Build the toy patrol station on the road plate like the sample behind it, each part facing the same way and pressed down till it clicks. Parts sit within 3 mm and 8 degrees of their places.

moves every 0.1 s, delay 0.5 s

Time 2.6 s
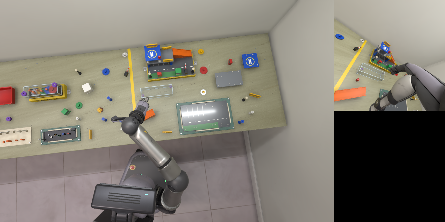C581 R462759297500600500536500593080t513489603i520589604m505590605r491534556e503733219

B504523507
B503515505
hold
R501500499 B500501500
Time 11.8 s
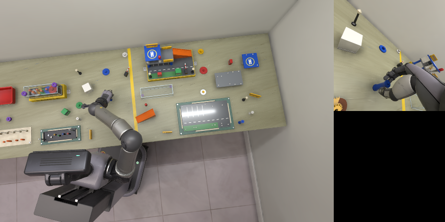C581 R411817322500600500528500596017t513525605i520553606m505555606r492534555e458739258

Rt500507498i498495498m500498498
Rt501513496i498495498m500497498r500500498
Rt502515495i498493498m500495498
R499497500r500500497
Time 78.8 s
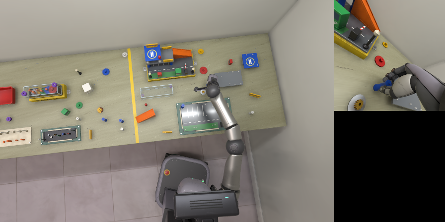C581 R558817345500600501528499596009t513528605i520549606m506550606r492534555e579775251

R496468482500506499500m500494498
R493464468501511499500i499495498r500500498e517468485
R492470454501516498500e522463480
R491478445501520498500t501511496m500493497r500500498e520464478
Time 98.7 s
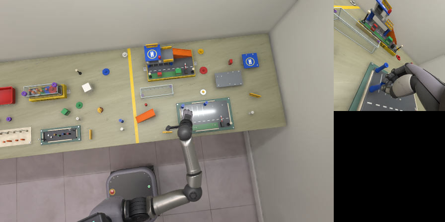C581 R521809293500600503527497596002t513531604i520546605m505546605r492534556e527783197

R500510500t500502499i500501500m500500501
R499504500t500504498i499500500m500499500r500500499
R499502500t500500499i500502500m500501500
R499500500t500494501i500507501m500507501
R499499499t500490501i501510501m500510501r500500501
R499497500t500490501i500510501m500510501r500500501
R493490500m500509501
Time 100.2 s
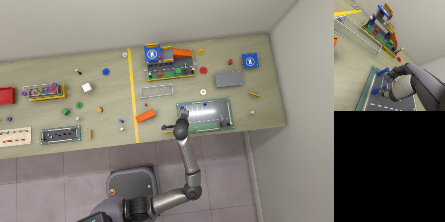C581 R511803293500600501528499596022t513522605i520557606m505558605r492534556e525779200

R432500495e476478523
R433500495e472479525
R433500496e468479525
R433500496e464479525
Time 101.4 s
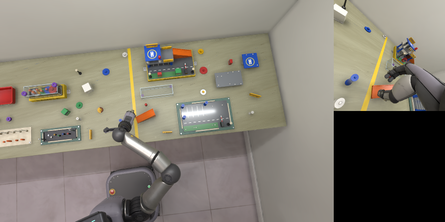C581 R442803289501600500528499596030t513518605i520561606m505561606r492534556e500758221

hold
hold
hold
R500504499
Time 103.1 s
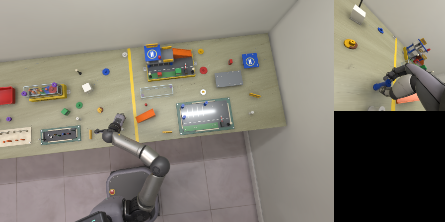C581 R429817289500600500527500596011t513528605i520551606m505552606r492534556e488759229

Ri499495498r500500497
R499498499t501512496
R500489499i499493498m499494498r500500498
R502479497r500500498
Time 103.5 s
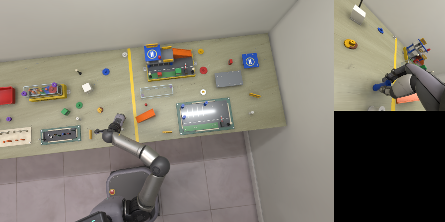C581 R429817289500600500527500596008t512528605i520548606m505549606r492534556e488759229

R509466494
R516458489500499500500r500500498e518490484
R522454485e523491480
R524455484r500500498e524493479
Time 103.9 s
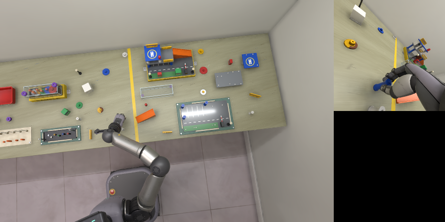C581 R429817289500600499527501596006t513530604i521549606m506550605r492534553e488758229

R521461485
R516470488500499499500
R509482493r500501498
R504492497
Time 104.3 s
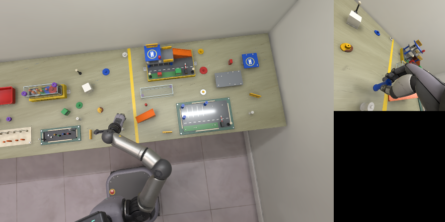C581 R433805286500600500527500596006t513530604i521549606m505549605r492534550e493755224

hold
hold
Ri498493497r500501500
B500499500
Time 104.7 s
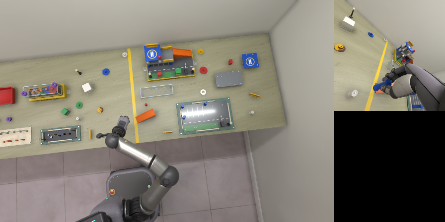C581 R440792281500600500526500597006t513530604i521549606m505549605r492534549e499753218

B501495500
B502487500
B503477499
B503467499
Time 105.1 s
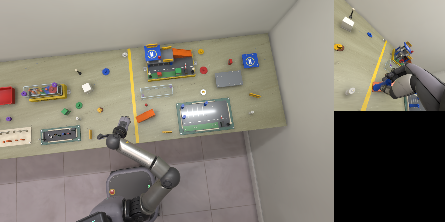C581 R441791281500600500526500597006t513530604i520549606m505549605r492535547e499753218

B504459499
B506451499
B507445498
B507441498
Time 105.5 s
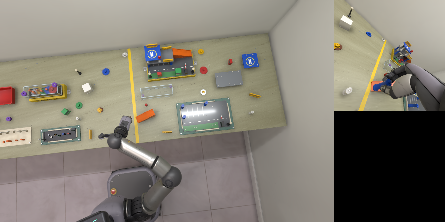C581 R444791282501600500526500597006t513530604i520549605m505549605r492536547e501753218

B507437498
B508434498
B508433498
B508433499
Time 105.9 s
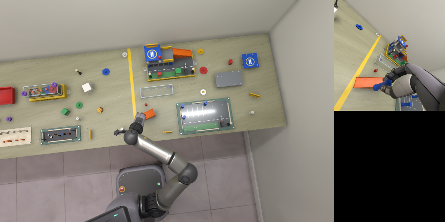C581 R467791288501600500526500596006t513530604i520549605m505549605r492536547e525753224

B508435499
B507438498
B507442498
B506448499
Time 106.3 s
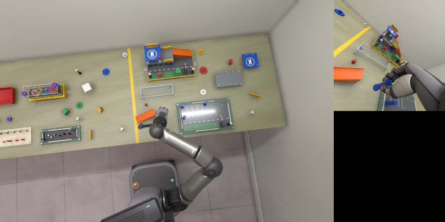C581 R496791295500600500527500596006t513530604i520549605m505549605r492536547e553753231

B505455499
B504463499
B504471499
B503480499
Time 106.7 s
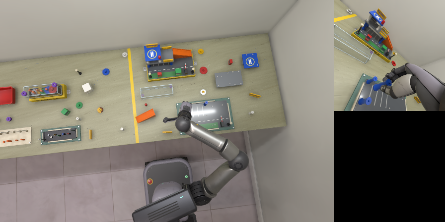C581 R524791302500600500527500596006t513530604i520549605m505549605r492536547e581753237

B501489499
hold
hold
hold
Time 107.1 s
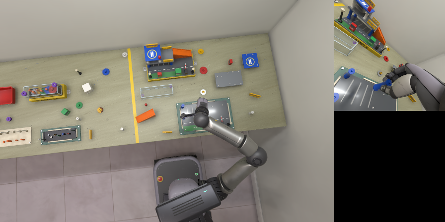C581 R540791305500600500528500596006t513530604i520549605m505549605r492536547e595753240

hold
Rt500511497r500501499
hold
hold
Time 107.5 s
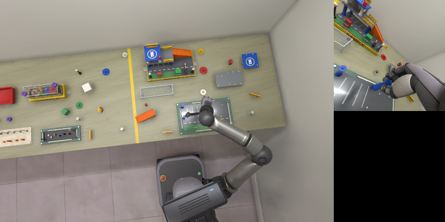C581 R544791306501600500528500596006t513530604i520549605m505549605r492536547e600753242

hold
hold
R505508494
R512517489501500499500
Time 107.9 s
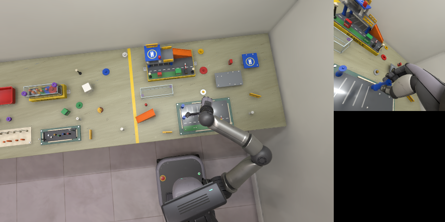C581 R544791306500600500528500596006t512530605i520548605m505549605r492536547e601753241

R520528482501500498500
R524534479501499498500
R521534481501499498500
R515530486
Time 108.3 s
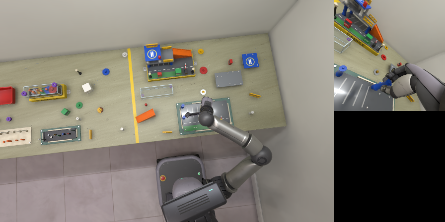C581 R544792306500600500528500596006t512530605i520548605m505549605r492537546e601753241

R507522492
R502515497e505509501
R500510499
R500506500
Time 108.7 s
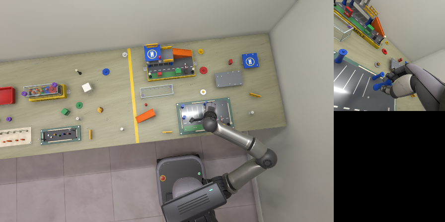C581 R552803299502600501527498596006t512530605i520548605m505549605r492537546e610759237

hold
hold
hold
R499501498500500501500
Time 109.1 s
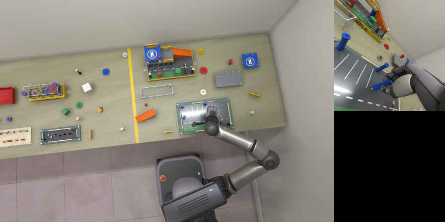C581 R554810298503600501527498596006t512530605i520548605m505549605r492537546e613762236

R498502497
R499503497500500501500
R499503498
R499504499
R499505500t502512496i499494498m500494497
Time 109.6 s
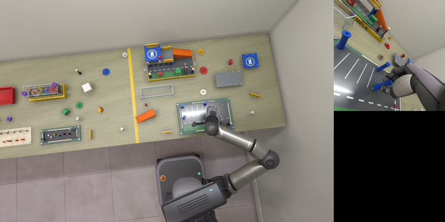C581 R554811298503600501527498596006t512530605i520548605m505549605r492537546e613762236

R499505500
hold
hold
Rt501509497i499495498m500496498
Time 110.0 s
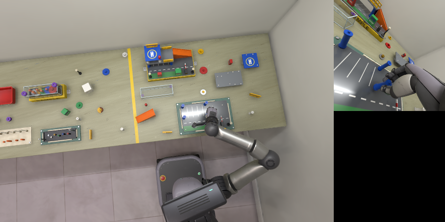C581 R554812297502600501527498596006t512530605i520548605m505549605r492537546e613763236

R499500500t500503499i500498499m500499499
R499499500t500499500i500501500m500501500
R499497500t500498500i500502500m500502500
R500490500499500501500t500497500i500504500m500503500
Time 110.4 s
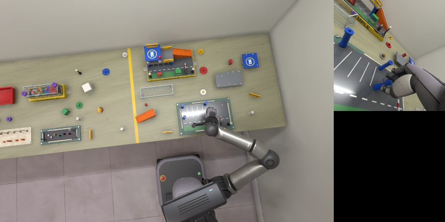C581 R554813297502600501527498596006t512530605i520548605m505549605r492537546e613763236

R500484500t500496500i500504500m500504500
R500483499t500492500i500508500m500508500r500499504
R500487499500500501500t501504500i499496500m501496500r500497509
Rt501507500i499495500m501495500
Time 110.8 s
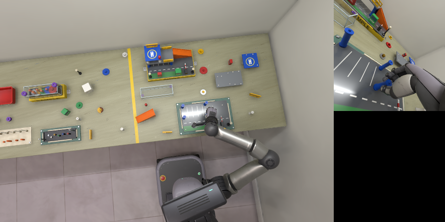C581 R554813297502600501527498596009t512528605i521550605m505551605r492537546e613763236

Rt500507500i499495500m500495500
R499500500
R499501500t500506498i500497499m500497499
R499502500t501510496i500495498m500495498r500500498
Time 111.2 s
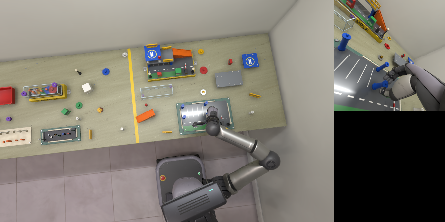C581 R554808297500600500527499596020t512523605i520555605m505556605r492535550e614762235

R499503500t501507498i500496499m500496499
R499506499m500496498r500500497
R500509499t501506498
R500512499t501507497i499498499r500500498
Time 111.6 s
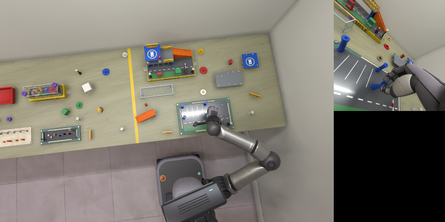C581 R554808297500600501527500596008t512530605i520550605m505551605r492534555e614762235

R501514500t501508497i499498499m500495498r500500498
R501515500t501509497i499497499r500500498
R501516500
Rt501510497m499494498r500500498
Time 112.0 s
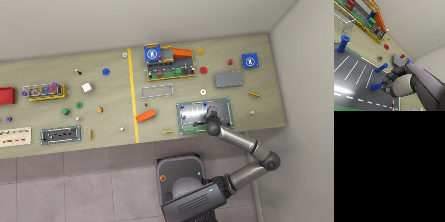C581 R554808297500600502527499596004t513532604i520547604m505550605r492534552e614762235

hold
hold
R500517501r500501499
R499517501
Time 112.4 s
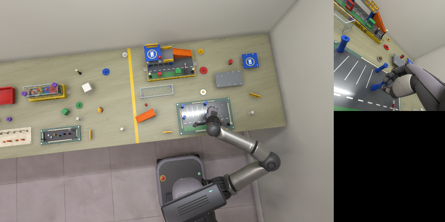C581 R554808297500600503527498596004t513532604i520547604m506550605r492534550e614762235

R499518501
R500518501
Rr500501499
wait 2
R501519501
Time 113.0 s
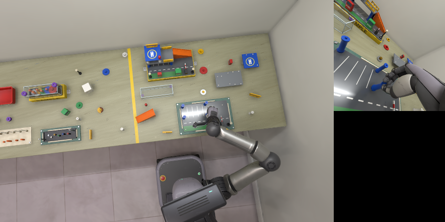C581 R554808297499600503527497596003t512532604i520547604m505550605r492534548e614762235

R501521501
R502522501
hold
hold
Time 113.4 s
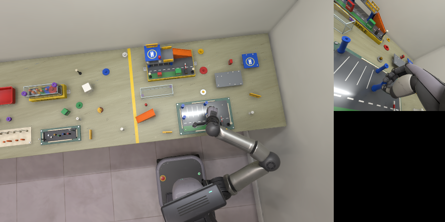C581 R554808297499600503527497596003t512533604i520547604m505550605r492536547e614762235

R502523500
R502524500
R502525500
hold
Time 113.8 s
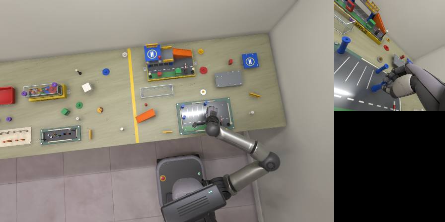C581 R554808297499600503527497596003t512533603i520548604m505551605r492536547e614762235

hold
R503525500
R504525499
hold
hold
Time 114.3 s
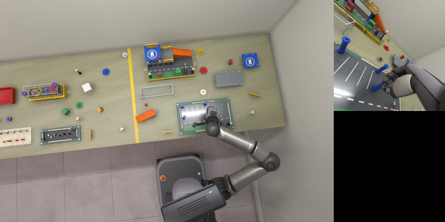C581 R554808297499600504527497596003t512534603i520548604m505551605r492536547e614762235

hold
hold
R501514500
R499504500t502508498r500501500e498500503
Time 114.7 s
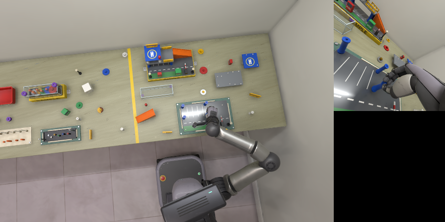C581 R554808297499600504527497596003t512534603i520548604m505551605r492536547e614762235

R499501500t501503499i500498500m500496498r500500501
R499500500t501495500i500504500m500502499r500499504
R499500499t501489501i500508501m501505500r500498508
R499499499t500491501i500506501m501503500
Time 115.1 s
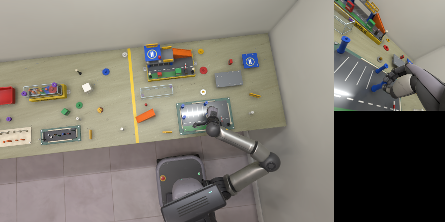C581 R554808297499600504527497596003t512534603i520548604m505551605r492536547e614762235

R499496500t500485501i500511501m500509501
R499493500t500488500m500507500
R498493500t500493500i500506500
Rt500499500
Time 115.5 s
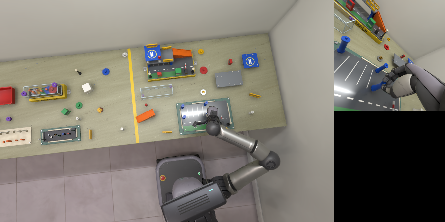C581 R554808297500600501527499596006t513532603i520549604m505551605r492535550e614762235

hold
hold
hold
hold
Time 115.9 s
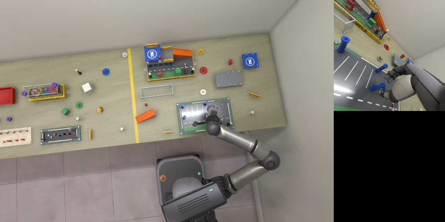C581 R554807297500600500527500596028t513518604i520559605m505559605r492534555e613762235

R499501499
R499502499
hold
hold
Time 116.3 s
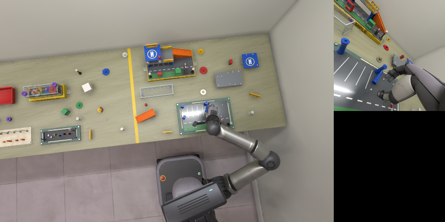C581 R554806297500600500527500596031t513517604i520561605m505561605r492534555e613761235

hold
R499491500
R499484500
R499485500
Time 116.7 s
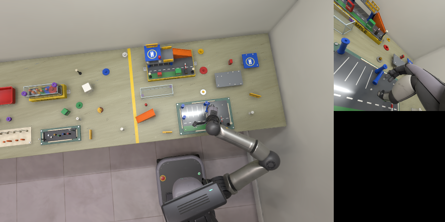C581 R554806297500600500527500596031t513517604i520561605m505561605r492534555e613761235

R499492499499500499500
hold
R499499500
hold
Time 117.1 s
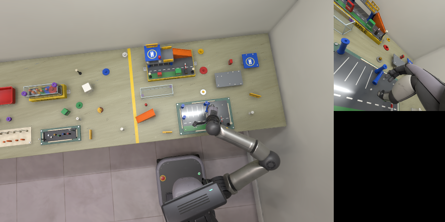C581 R554804297500600500527500596031t513517604i520561605m505561605r492534555e613761235

hold
hold
Rt500497501i500504501m500497498
Rt500489502i498513502m499486489
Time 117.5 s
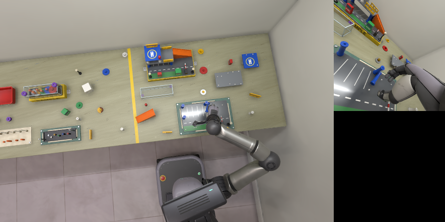C581 R554802297501600500527500596031t513517604i520561605m505561605r492534555e612760235

Rt500479500i496522500m499476473
Rt500477498i495523497m500480465
Rt500482497i494515496m501490470
Ri496507498m501498483
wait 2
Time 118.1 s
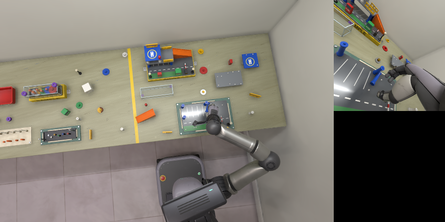C581 R554802297501600499527500596035t513514605i520566607m505556602r492534555e612759235

Rm500500499
R500500500500503500500t500512501i500493501
R500501501501509500500t500516501i500489501
R500503503501517500500t500515501i500488501
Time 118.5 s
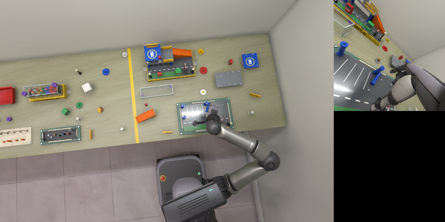C581 R554802297501600499527500596060t513490603i513589604m505537564r492534555e612760235

R499504505500525500500t500512500i500487500e482490513
R500505506500531500500t500513500i500487500e477489516
R500505506500533500500t500506500i500488500e474489517
R500506506500534500500t500504500i500495500e472490517
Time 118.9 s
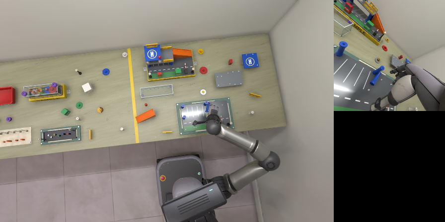C581 R554802297500600500531500595048t513499605i513582605m505537563r492534555e612759235

R500506506500534500500t500502500i500495500e472492517
R500506506500534499500e470491515
R500506506500534499500t500499500i500499500e467488511
R500506505500533499500t500504499i500495499m500500499r500500499e464485508
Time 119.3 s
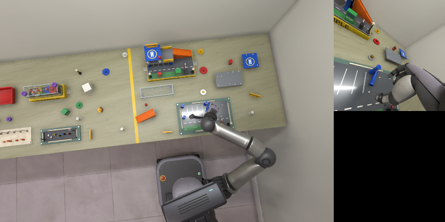C581 R554804299500600500557500582028t513512605i513568605m505537563r492534555e606756239

R500506505500532500500t500502500i500499500m499500500r500499500e464485505
R500505505501530500500t500504500i500497500m500500499r500499500e467489505
R500505505501528500500t500500501i500502500m500500501r500500501e469493506
R500505505500525500500i500501500e471495505
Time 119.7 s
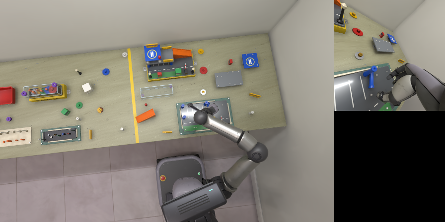C581 R555806302500600499589500547022t513514605i513563605m505536562r492534555e593752246

R500506504500523500500t500499500m500500501e473496505
R500508503500520500500e478499506
R500510502500517500500e483502506
R500511502500512500500e486503505
